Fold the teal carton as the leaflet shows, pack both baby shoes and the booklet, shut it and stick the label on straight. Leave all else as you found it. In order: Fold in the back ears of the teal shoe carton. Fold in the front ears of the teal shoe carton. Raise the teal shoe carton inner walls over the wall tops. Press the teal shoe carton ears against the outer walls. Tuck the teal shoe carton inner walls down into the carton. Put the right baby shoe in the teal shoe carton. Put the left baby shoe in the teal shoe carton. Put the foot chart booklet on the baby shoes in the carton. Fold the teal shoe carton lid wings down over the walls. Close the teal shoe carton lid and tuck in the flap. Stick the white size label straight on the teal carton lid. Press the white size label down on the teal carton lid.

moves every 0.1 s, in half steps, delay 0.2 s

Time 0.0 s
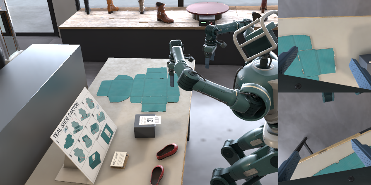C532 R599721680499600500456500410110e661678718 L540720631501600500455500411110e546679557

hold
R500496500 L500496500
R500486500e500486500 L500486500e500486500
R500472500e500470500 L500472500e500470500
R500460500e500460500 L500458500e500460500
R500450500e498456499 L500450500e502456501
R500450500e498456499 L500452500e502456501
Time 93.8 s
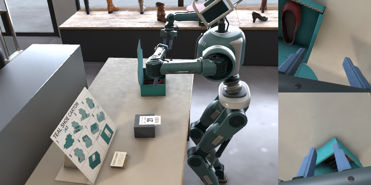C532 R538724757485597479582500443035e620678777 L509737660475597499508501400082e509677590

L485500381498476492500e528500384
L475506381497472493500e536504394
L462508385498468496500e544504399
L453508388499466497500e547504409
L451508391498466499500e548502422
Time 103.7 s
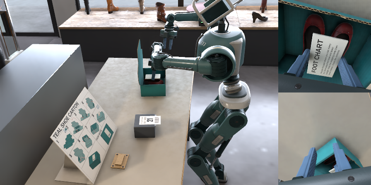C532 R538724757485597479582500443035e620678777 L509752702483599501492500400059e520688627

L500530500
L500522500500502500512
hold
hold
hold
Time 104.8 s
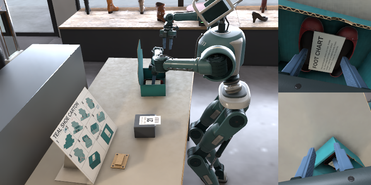C532 R538723756489597477579495439039e617677778 L509758702483599501491500400071e521691627

R494484467484540460500 L493432449502516501500
R492484466485538461500 L487460419502526501496
R490482464485538461500 L485478405500532500500
R490482464485538461500e476494496 L484484402500532500496e474484393
R491484467484538460500e462484491 L485488401500532500500
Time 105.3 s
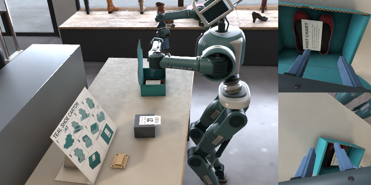C532 R535718746516590460538457418040e602670777 L507737689482598506476501403059e513679614

R489482466484538460500e461484490 L485488401500534500496
R488480465485538461500 L485488401500534500500
R488482465484538463500 L485488401500534500496
R486482467484538463500 L485488401501532503500
R486482467484538460500 L485486401501532503496
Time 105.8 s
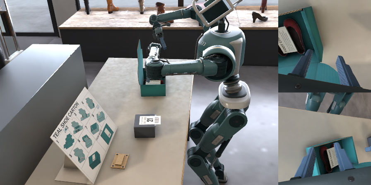C532 R532713736529573438488439422040e591667775 L503733662483598512447502415048e509676583

R485480465484538460500 L485486401500534500500
R485480465484540463500 L487486402500532500496e545494398
R485480465484540463500e505518503 L487488402500532500500e550494406
R484482467484538460500e508526506 L487486402500534500496e559500410
R483482469484538460500e513526506 L485486401500534500500e562500419
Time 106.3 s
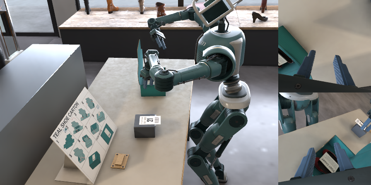C532 R528708727525551418439442446040e588668774 L499729634486597519423501436039e518675552

R483482469485538461500e522526507 L487488402500532500500
R481480468484538463500e525536510 L487486402502532501500
R480482469483540462500 L487486409501532503500
R479482471484540460500e533542505 L492492444499520502500
R479482471484538460500e529548503
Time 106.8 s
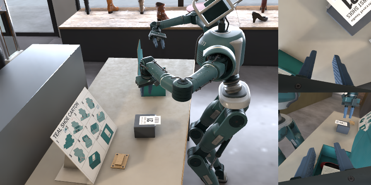C532 R523702718507530405408465482040e592676776 L495724607491597524407500463035e535675530

R479484474484538460500e532538503
R480484477484536463500e532522503 L499500502
R488490485490524479500
hold
hold
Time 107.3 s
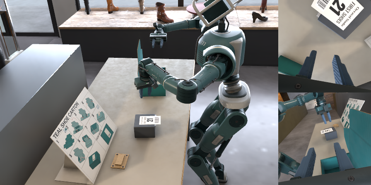C532 R518698710482518403402500518040e600686777 L494724602491597524405500468035e540676526

hold
hold
B499497501
B497492502
B495487504
B494482506
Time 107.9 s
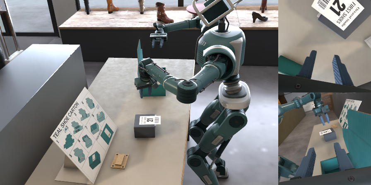C532 R518698711481517403402501520040e601686778 L494724602492597524405500468035e540676526

B493478507
B491474508
B490470509
B489468510
R499500502 B488466510
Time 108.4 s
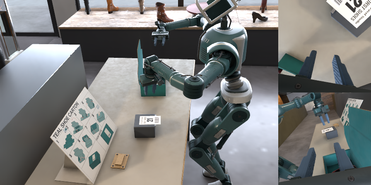C532 R522698719483517403401501517040e604686787 L502724610491597524406500465035e548676534

B488465511
B488464511
B488464511
B488466511
B489468510
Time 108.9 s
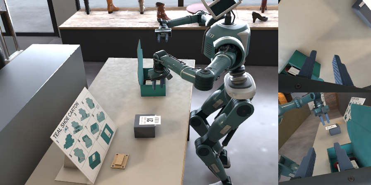C532 R529698732487517402401501513040e608686804 L512724622490597524408500462035e563676549

B490470509
B491473508
B492478507
B494482506
B496487504
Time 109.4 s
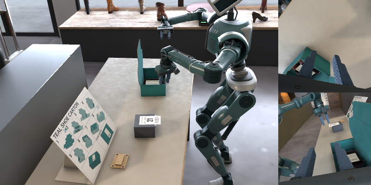C532 R535698746491517402400501509040e611686820 L523724636489597523409500458035e575676564

B497492503
hold
hold
hold
hold
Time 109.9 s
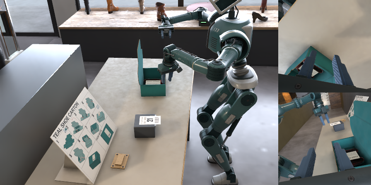C532 R537698749492517402400501508040e612686825 L526724639489597523410500457035e580676569

hold
hold
hold
R453500495 L464488507518514502500
R407498487e412540466 L428476516534530504500
R389500482e400556451 L413472518538536504500
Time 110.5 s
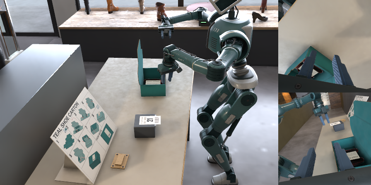C532 R536698749492517402400501508040e612686825 L526724639489597523410500457035e580676569

R389502485e401552440 L416470517540534505500
R391498486e400544427 L418468517542534507500
R393498483501502498495e400524420 L418470517539534507500
R403502472e412500423 L416478520534530506500
R419500462 L419486527531526504500
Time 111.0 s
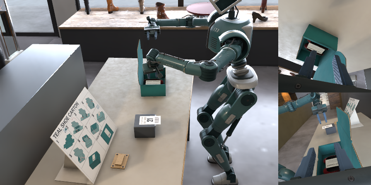C532 R508697746492517402400501508040e585698811 L504716644498582558401505488035e571679575

R448500448500500500500 L435510538519516504500
R475500434 L453532551
R491500428 L477538555
R496500432500502500465 L494534554499500502500
R496500456 L502532554
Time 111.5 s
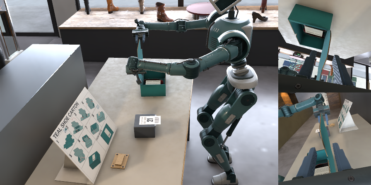C532 R490697736493517402400502508035e568698794 L486714652508567574400502509035e554684594

R498500484 L504528551500500500465
L504518534
L501506513
hold
hold
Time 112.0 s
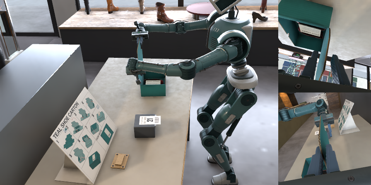C532 R489697725492517402400502508004e567699791 L485723667508567574400502509024e551688600

hold
hold
hold
R502500501501500503500
R507502500503500521500
R514504500503500541500e522512525
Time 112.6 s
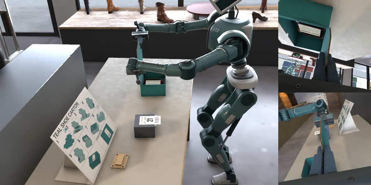C532 R489697725492517402400502509002e567699791 L485723667508567574400502509002e551688600

R520508499504500551500
R522512500504500554500
R519516501505500557500
R517520500505500557500
R516522501503500556500
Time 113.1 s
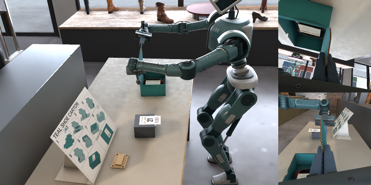C532 R493697724485516402406466508002e572703797 L485723667508567574400501509002e551688600

R514524500504500554500
R514526500504500554500
R512526501504500554500e524530504
R509528501504500554500 Le501492498
R507528500504500551500
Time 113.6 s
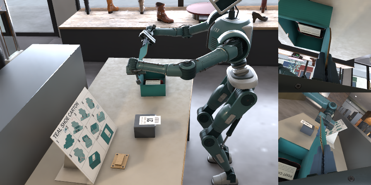C532 R498701724478511403437423506002e580712800 L485723667508567574400502509002e551688600

R506530502504500551500
R504530501504500554500
R502532501504500554500
R499532502504500551500
R497530501504500551500
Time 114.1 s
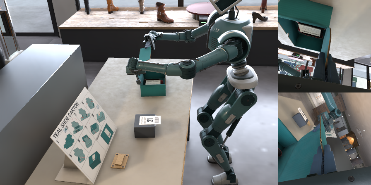C532 R501706724475503403484401501002e585721797 L485723667508567574400502509002e551687600

R496530502504500551500
R494530501504502551500e502522475
R494528501503502546500e499516477
R497514501502500508500
R502498501498500464533
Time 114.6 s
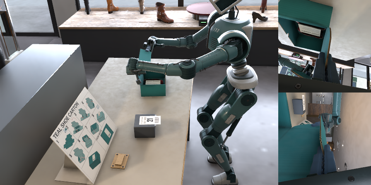C532 R500712724476494403536407497002e586729790 L485723667508567574400502509002e551687600

R504490501496500442500
R504482501496500439500
R502478501496500439500
R501478506496500442500
R501482534495498453500e499464533
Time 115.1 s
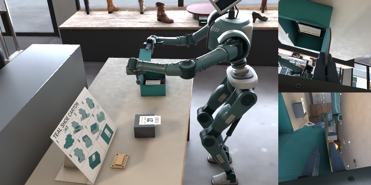C532 R500710724474498403511401499027e586726794 L485723667508567574400502509002e551687600

R502488569498498467500
R502496579506492495500
R502500569514482522500
R496504548519476540500
R493508532521474548500
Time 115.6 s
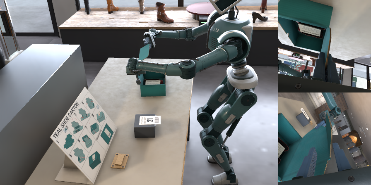C532 R501706736477506403476403499035e586717802 L485723667508567574400502509002e551687600

R494508520522474549500
R493508517522474549500
R494510515522474549500
R493510514521476548500
R491510513519476550500
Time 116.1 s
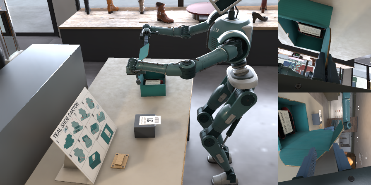C532 R500708745495521402520404479035e576710797 L485723667508567574400502509002e551687600

R491512513521474551500
R491512513522474549500
R491510513521476548500
R490510515521476548500e491474499
R490510515521476548500e493476503
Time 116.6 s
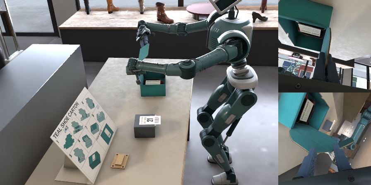C532 R497711749503538408563427472035e569702793 L485723667508567574400502509002e551687600

R493506510513484531500
hold
R497500501502500501500
hold
hold
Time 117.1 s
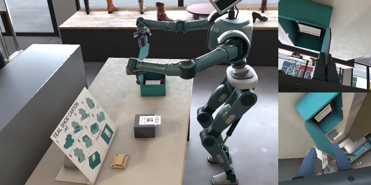C532 R495713752503554416588459477035e567698792 L485723667508567574400502509002e551687600

hold
L501500498
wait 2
R495504507507490522500
R489508512517480543500
R487508515521476548500
R487508515520476545500
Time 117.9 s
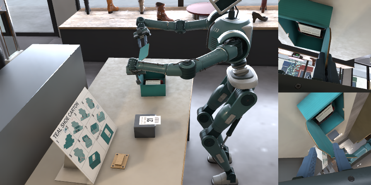C532 R495713752502555416589461477035e567698793 L485723667508567574400502509002e551687599

R492506509512484528500
hold
R500500500501500503500
hold
hold
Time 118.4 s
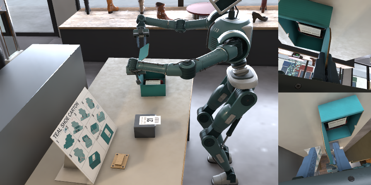C532 R492715756496567426600498492035e567696794 L485723667508567574400502509002e551687599

R498512482 L497498501500498500500
R497522462 L496496502
R495526453
R497524454
R497524454
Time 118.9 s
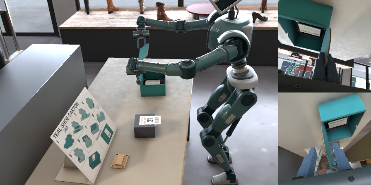C532 R492717752495567426600498492035e567699793 L485723667507567574400502508002e551687600

R497522459500500500465
R499514477
R500504493
hold
hold
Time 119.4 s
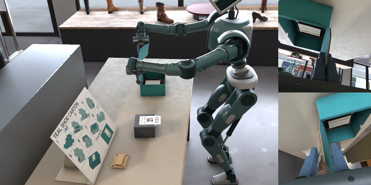C532 R491723741495567426600498492029e566703789 L485723667507567574400502508002e551687600

R500500500
hold
hold
R503500499500502500500 L502498501500496500500
R506502499501518498500e524510529 L506500502500480500500
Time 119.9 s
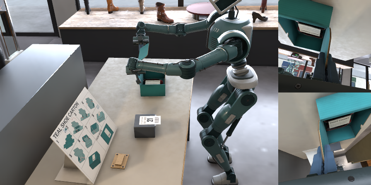C532 R491723741495567426600499492002e566703789 L485723667507567574400502508002e551687600

R512502496501536498500 L513502502499464502500
R516502494501546498500 L518502502499456502500
R516502494501546498500 L517502504497454501500
R514504493501546498500 L515502506498454499500
R514504493501546498500 L514502507497454501500e528472466
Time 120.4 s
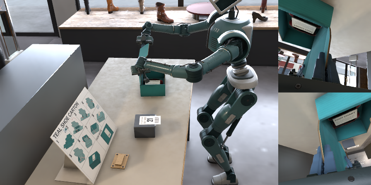C532 R493723740474567431593499464002e575707798 L487723667486567573402502480002e558687589

R513504492502544497500 L513502509497454501500e517462478
R512504489501544496500 L513502509498454499500e511466488
R511504488501546496500 L512500511497456498500
R511506488502546497500 L511500512497456501500
R510506485502544497500 L510500514497456501500
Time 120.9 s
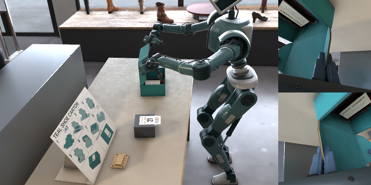C532 R497723738447567449569500428002e585709806 L491723669456567559421502439002e565680580

R508506484501544496500 L509500516498456499500
R507506483501544496500 L505498518498456499500
R505506482501542496500 L503498517497456501500
R504504481501542496500 L502498518499456502500
R504504481502542497500 L502498518499456502500e458500554
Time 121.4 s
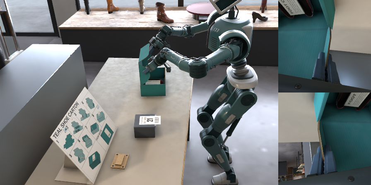C532 R499723735429567477530500405002e583712803 L494723672435568534454501411002e562679584

R505506479501542498500 L504498519499458504500e459502560
R509508480501538506500 L508500520500462510500e466510554
R517514482500526517500 L516506516503474521500e477516540
R525518485501512527500 L524510511503488531500
R527522489501502530500 L526514508502498536500
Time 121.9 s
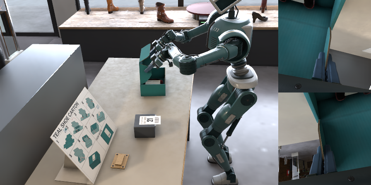C532 R501723731423563508489500401002e574716789 L496724675424564504495500400002e551680598

R526524491503498531500 L525516505502504536500
R526526491503496531500 L525518505501504534500
R524528492503496531500 L524518507501504534500
R522530493503496531500e535522512 L522520507501504534500e500538514
R520532492504496529500e532520507 L522524507501504534500e500536517
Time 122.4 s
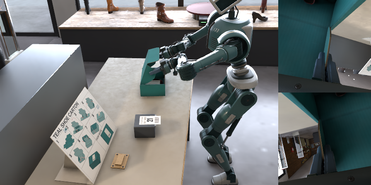C532 R508728730407534513485497401002e583725791 L503729675406535502499502400002e551690601

R519532494504496529500e531520504 L520524506501506534500e502536518
R517532492505494528500e527518504 L517524507499506533500
R516532494506494526500e522514503 L513522506499508530500e509542511
R514530493508494524528 L513520506496508527500e517546504
R510522492507494512500 L508512506496506517500e512528501
